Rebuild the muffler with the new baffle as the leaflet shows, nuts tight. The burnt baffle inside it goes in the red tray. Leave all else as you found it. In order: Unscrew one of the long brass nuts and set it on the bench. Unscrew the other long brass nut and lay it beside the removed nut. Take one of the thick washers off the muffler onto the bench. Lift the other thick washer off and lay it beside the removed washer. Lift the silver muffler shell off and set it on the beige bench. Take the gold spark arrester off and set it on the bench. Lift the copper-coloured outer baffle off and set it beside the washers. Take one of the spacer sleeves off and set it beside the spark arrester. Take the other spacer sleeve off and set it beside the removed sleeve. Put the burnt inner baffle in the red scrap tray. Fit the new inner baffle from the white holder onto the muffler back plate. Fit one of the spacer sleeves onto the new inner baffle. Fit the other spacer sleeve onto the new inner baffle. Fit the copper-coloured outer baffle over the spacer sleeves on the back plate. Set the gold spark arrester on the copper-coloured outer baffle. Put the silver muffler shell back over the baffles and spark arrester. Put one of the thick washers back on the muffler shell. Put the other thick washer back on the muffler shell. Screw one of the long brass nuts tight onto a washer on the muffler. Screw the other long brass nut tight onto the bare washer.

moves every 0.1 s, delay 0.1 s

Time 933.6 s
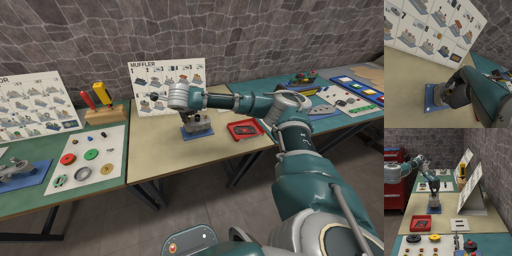C550 R493611359500600500526500597007t515531624i515563625m506542571r490539563l479538557e568565321 E484549

R523499492500499500500m500501502r500500502
R522500504500499500500l500500501
R510500514500499500500r500501501l500500501
R489500516m500501501r500501501l500500501
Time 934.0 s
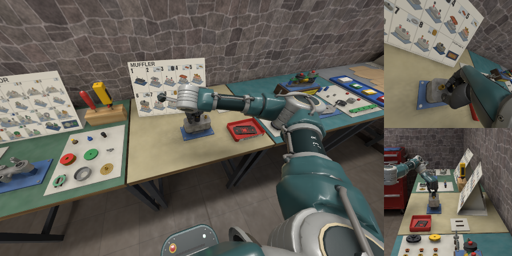C550 R500611361500600500525500597007t515531624i515564625m506542573r490539565l478539559e574565319 E484549

R475500509500499500500m500501501
R477499494m500501501
R488499483501499500500t508505500
R509500481t503503500e512498495
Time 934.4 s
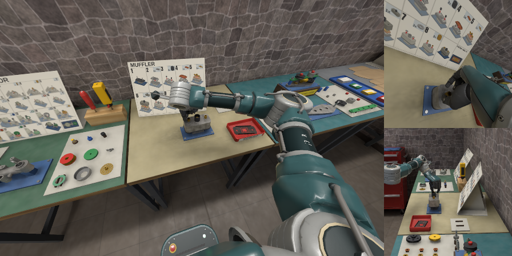C550 R493611360500600500523500597009t515530624i515564625m506543574r490540566l478539559e569566321 E484549

R524499489500499500500t501501500e526497489
R522499504500499500500e520497491
R510500514t499500500
R489500516500499500500
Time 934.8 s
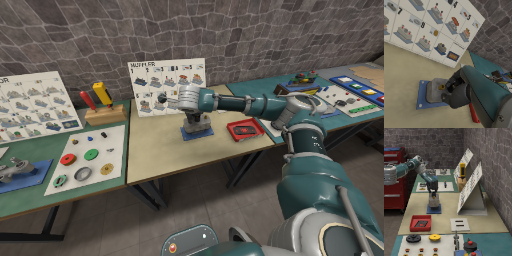C550 R500611362500600500522500598008t516531624i515564625m506543574r490540566l478539559e575565319 E484549

R475500508
R477499493
R488499483501499500500t508505500
R509499482
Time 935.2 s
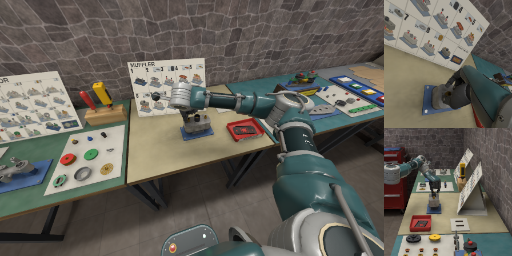C550 R493611361500600500521500598009t514529624i515564625m506543574r490540566l478539559e569566321 E484549

R524499490500499500500t501501500
R522500504
R509500514500499500500i500495499
R488500516500499500500i500499500e488498506
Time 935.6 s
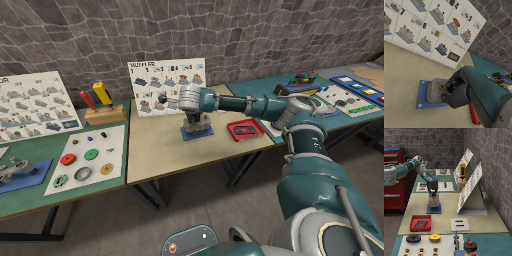C550 R500611362500600501519499598008t516531624i515564625m506543574r490540566l478539559e575566318 E484549

R475500508e479498510
R478499492500499500500e484499507
R489499482t508505500
R509500482501499500500
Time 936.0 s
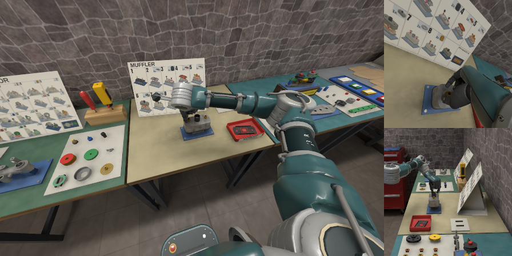C550 R493611361500600500518500598009t514529625i515564625m506543574r490540566l478539559e570565321 E484549

R523499491t501501500
R522499505500499500500t499500500
R509500515t499500500i499495499
R488500515
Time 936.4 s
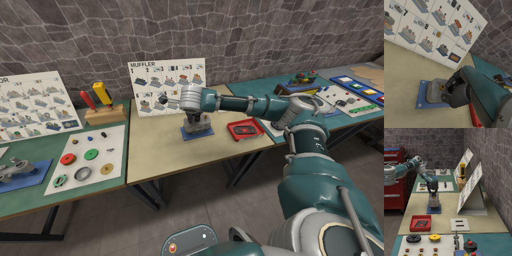C550 R500611361500600501516499599008t515530625i515564625m506543574r490540566l478539559e576565318 E484549

R474500507500499500500i500499500
R478499492
R490499482501499500500t508505499e498499501
R510500482500499500500e514497494
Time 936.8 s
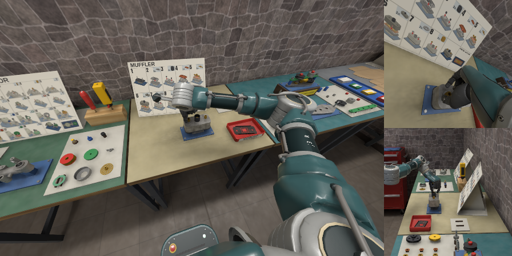C550 R493612360500600501515499599008t514530625i515563625m506543574r490540566l478539559e571566320 E484549

R524499491500499500500t501501500
R521500506
R509500515
R488499515500499500500
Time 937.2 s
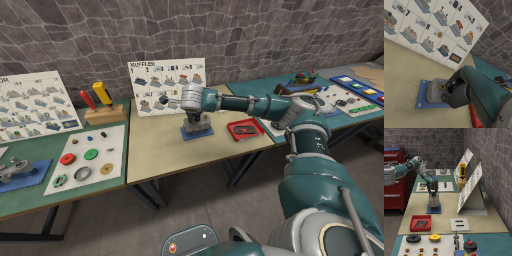C550 R500611361500600501514500599008t515531625i515564626m506543574r490540566l478539559e577565317 E484549

R474499506
R478499491500499500500
R490499481501499500500t508505499
R510500483
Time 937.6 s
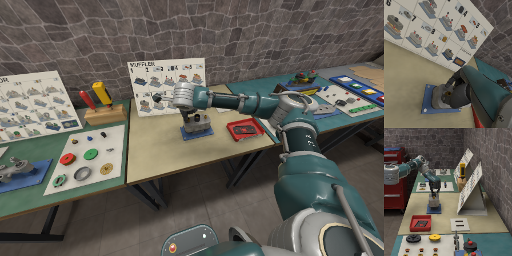C550 R493611361500600500512500599009t514529625i515563625m506543574r490540566l478539559e571566320 E484549

R524499492500499500500t500501500e523496489
R521500507t499500500
R509500515500499500500
R488499514500499500500
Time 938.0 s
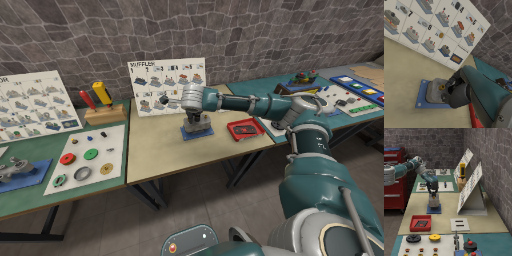C550 R500611362500600500511500599008t515531624i515563626m506543574r490540566l478539559e577565317 E484549

R474500505
R478499491500499500500t502500500
R490499481t508505500
R511499483501499500500t503503500
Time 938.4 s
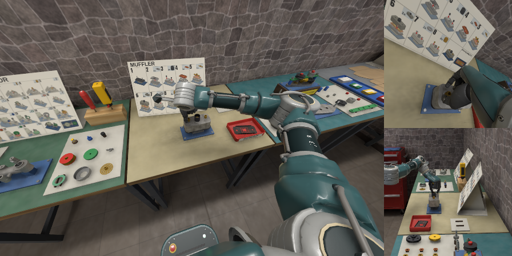C550 R493611361500600500509500600009t514529624i515563625m506543574r490540566l478539559e572565320 E484549

R524499493e525496488
R521500507500499500500t499500500
R508500516
R487500514
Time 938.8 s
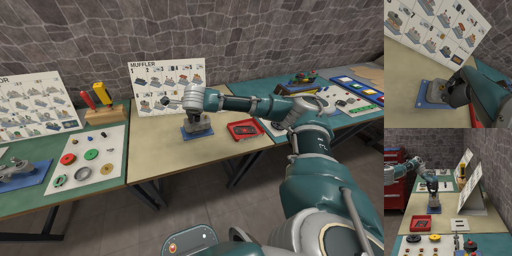C550 R500611361500600501508499600008t515531624i515564626m506543574r490540566l478539559e578565317 E484549

R473500505500499499500
R478499490
R491499481501499500500t508505500
R512500483500499500500
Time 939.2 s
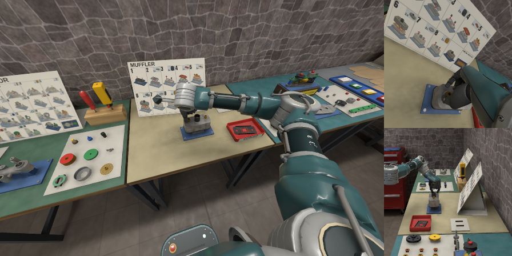C550 R493611361501600500507500600009t514529625i515563625m506543574r490540566l478539559e573566320 E484549

R525499493t501501500
R521500508500499500500e517497491
R507500516e505496498
R486499514500499500500
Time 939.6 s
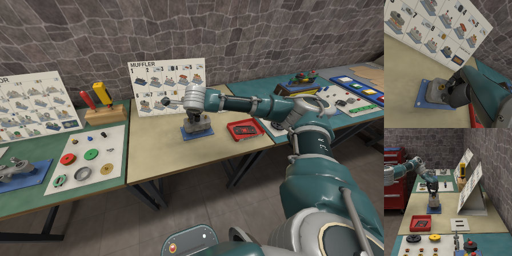C550 R500612361500600501505499600008t516530625i515564626m506543574r490540566l478539559e579565316 E484549

R473500504
R478500489500499500500
R491499480t508505499
R512499484500499500500
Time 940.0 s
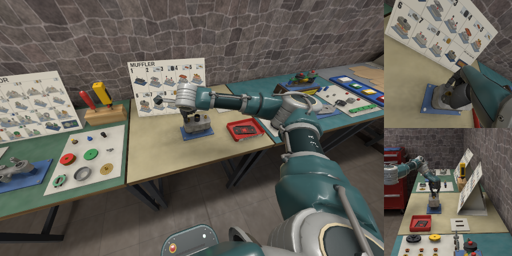C550 R493612360500600500503500600008t515530625i515563625m506543574r490540566l478539559e574566319 E484549

R525499493t500501500
R521500498t499500500
R509500497500500500500
hold
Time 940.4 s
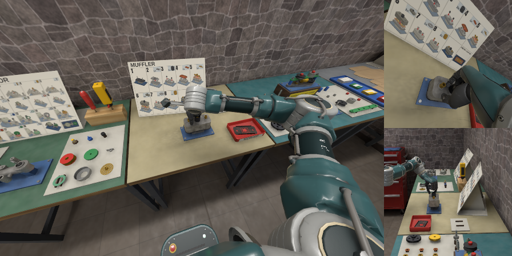C550 R500611358500600500503500600008t515531624i515563626m506543574r490540566l478539559e580565316 E484549

R497500499
hold
hold
R501499509
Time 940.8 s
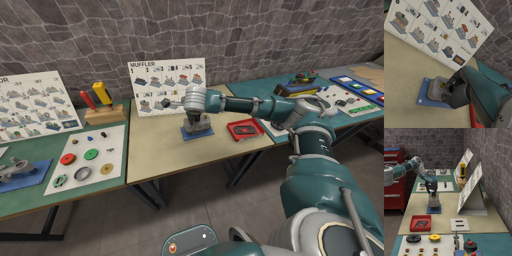C550 R500612358500600500503500600008t515531624i515563625m506543574r490540566l478539559e580566316 E484549

R498499519500499500500
R486500515e488498507
R475500502e479499511
R479499488501499500500e486500507
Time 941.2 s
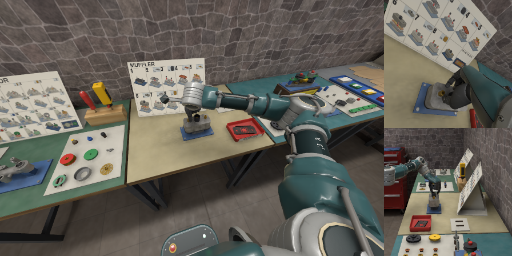C550 R495612363500600500502500600012t508526624i515563625m506543574r490540566l478539559e575565318 E484549

R491499480t508505500
R511499484500499500500
R525499495500499500500t501501500
R521500509
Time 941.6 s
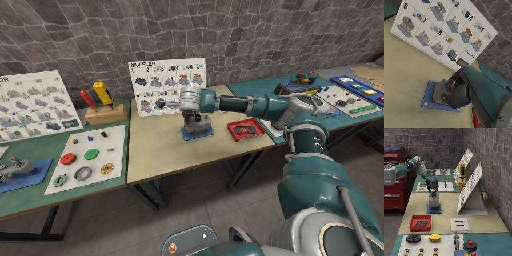C550 R498612359500600501500499600010t516531624i516567626m506543574r490540566l478539559e580565316 E484549

R507500516500499500500
R485499513
R473500502500499500500
R479500488e486498507
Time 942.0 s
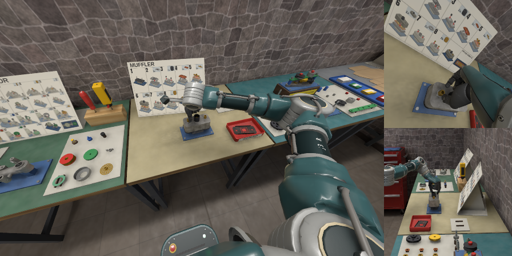C550 R495612363500600500499500600012t509526625i515563625m506543574r490540566l478539559e575566318 E484549

R492499480501499500500
R512499485500499500500
R525500496500499500500
R520500510
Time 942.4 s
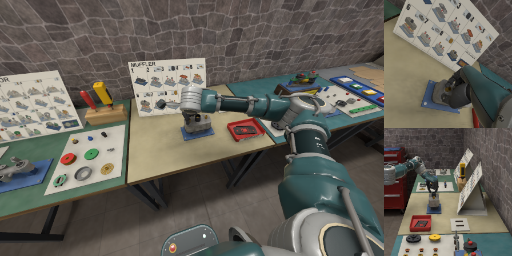C550 R498612359500600501497499600010t515530624i516567626m506543574r490540566l478539559e580565316 E484549

R506500516500499500500
R485499512
R474500503500498500500
R481500494500494500500
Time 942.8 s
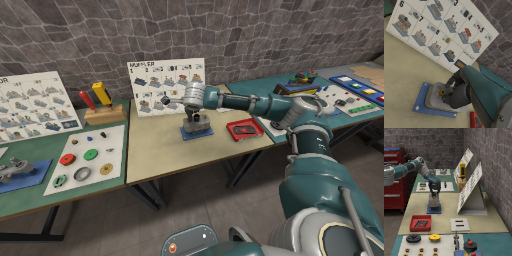C550 R496612364500600500496500600011t510528624i515563626m506543574r490540566l478539559e578565317 E484549

R494500490500489500500t508506500
R506500492500485500500
R510499495501484500500t501501500
R507499498501489500500t499500500e514496492
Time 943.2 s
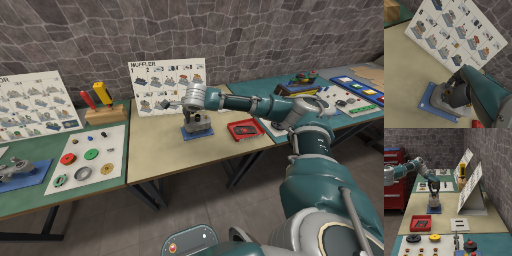C550 R496612361500600501475500597007t516531625i515563625m506543574r490540566l478539559e582566315 E484549

R502499499500495500500
hold
hold
hold
